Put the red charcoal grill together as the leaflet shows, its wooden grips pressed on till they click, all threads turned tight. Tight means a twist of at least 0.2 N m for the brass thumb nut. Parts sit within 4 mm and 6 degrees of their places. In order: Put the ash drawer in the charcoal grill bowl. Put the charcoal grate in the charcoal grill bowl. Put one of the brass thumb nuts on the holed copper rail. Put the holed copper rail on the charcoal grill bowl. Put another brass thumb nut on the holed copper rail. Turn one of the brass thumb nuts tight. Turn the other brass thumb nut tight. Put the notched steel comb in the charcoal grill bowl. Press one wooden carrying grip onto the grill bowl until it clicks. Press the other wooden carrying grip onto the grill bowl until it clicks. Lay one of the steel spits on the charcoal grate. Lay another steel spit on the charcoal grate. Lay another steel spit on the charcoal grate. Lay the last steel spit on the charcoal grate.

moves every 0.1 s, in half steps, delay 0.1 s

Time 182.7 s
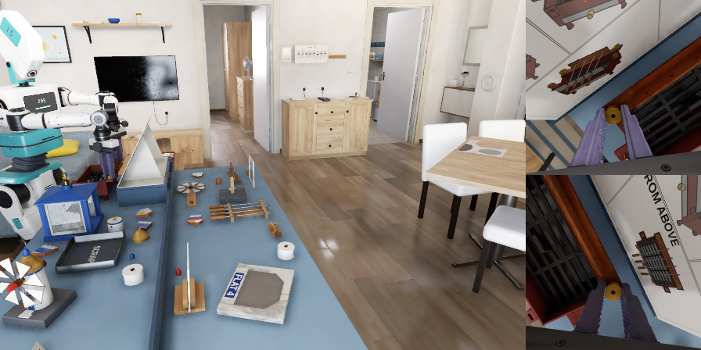C520 R327632614499600500582501443025e253564599 L314632672500600500453500412024e283562740

R499500498500606500500 L506498498500608500500
R498500499500606500500 L506498498499608498500
R498500501498606501500 L506498498498608499500
R498500501498606501500 L506498498498608501500
R498500501498606501500 L506498498500606500500
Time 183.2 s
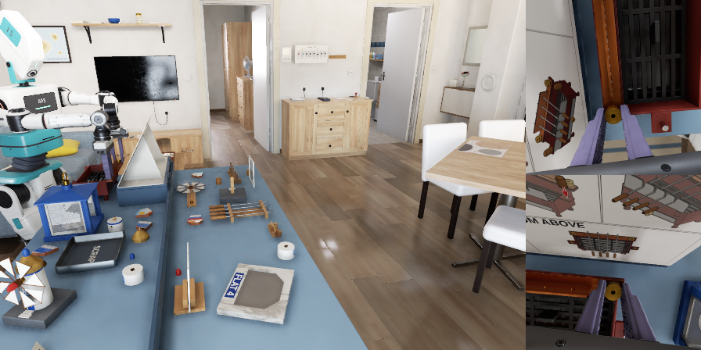C520 R327632613500600500505500400025e253564599 L314632672500600501401500484024e283562740

R496500501500606500500 L505498497500606500500
R497500503500606500500 L503498497498608501500
R497500503498604501500 L503498497498608501500
R497500503500604500500 L503498497500608500500
R499500504501606502500 L503498497500608500500
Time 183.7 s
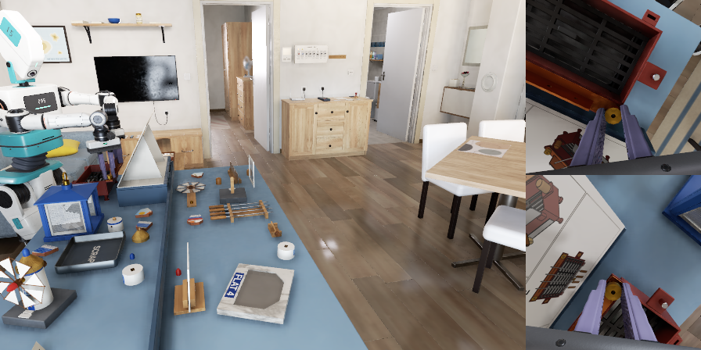C520 R327632613500600500412500452025e253565598 L315632672500600501443500582024e283562740

R499500504501606502500 L504498499500606500500
R499500504500606500500 L504498499500606500500
R499500504500606500500 L502498499500608500500
R501500504500604500500 L502498499500608500500
R501500504500604500500 L502498499500608500500
